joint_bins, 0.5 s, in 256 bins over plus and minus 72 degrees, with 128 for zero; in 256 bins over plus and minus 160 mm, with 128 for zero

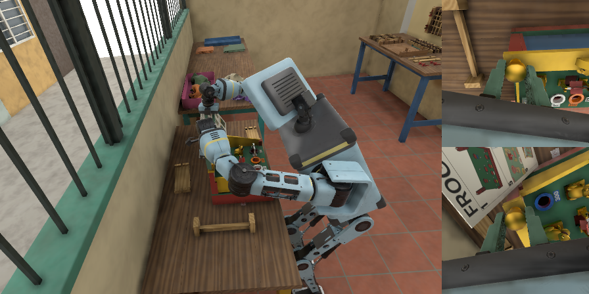R joints 138 62 -95 86 -82 103 126, 526 -437 268, 0 -1 -100, -98 20 0, 29. L joints 128 0 -79 69 -85 103 -126, 527 -50 268, 0 0 -100, -28 -96 0, 29. Torso joints 379. Base. Camera 441 931 1065, 2 -81 -58, -100 3 -8

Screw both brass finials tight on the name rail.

127 128 129 127 128 129 192 0 127 128 129 128 127 129 63 0 128 128 128 128
